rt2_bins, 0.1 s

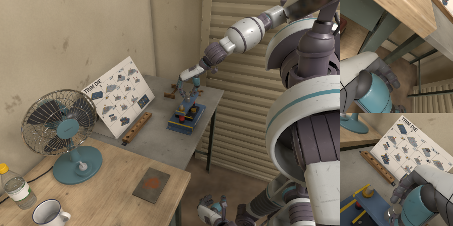R 454 -387 1026, 4 0 -100, 98 18 4, 22, tips 20 37 153, 33 80 154, 8 79 154. L 221 25 778, -20 -90 -39, -87 -2 49, 40, tips 21 -27 153, 30 -88 155, 6 -88 154. Base. Camera 211 596 1695, 26 -74 -62, -95 -31 -4

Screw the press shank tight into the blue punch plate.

0 128 128 128 127 128 146 199 128 128 128 128 127 128 128 128 128 128 128 128 128 128 128 168 128 128 128 128 128 128 128 128 128 128 128 128
